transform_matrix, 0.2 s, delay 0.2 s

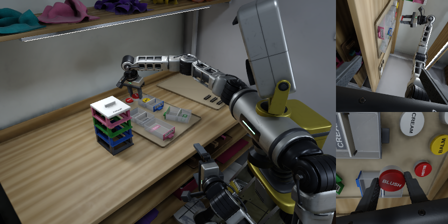R 393 -635 101, -15 -21 -97, 78 -62 1, 46. L 266 -27 146, 0 -99 -17, 0 -17 99, 110. Base. Camera 521 558 738, -21 -82 -53, -97 24 1
right matrix: 0.603 0.783 -0.153 0.393 0.756 -0.621 -0.206 -0.635 -0.256 0.009 -0.967 0.101; gripper: 0.046
left matrix: 1.000 0.000 -0.002 0.266 -0.002 -0.170 -0.985 -0.027 0.000 0.985 -0.170 0.146; gripper: 0.110
base: 0.000 0.000 0.000

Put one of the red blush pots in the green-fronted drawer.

right matrix: 0.948 0.193 -0.253 0.304 0.187 -0.981 -0.047 -0.584 -0.257 -0.003 -0.966 0.096; gripper: 0.044
left matrix: 1.000 0.000 -0.001 0.265 -0.001 -0.171 -0.985 -0.027 0.000 0.985 -0.171 0.146
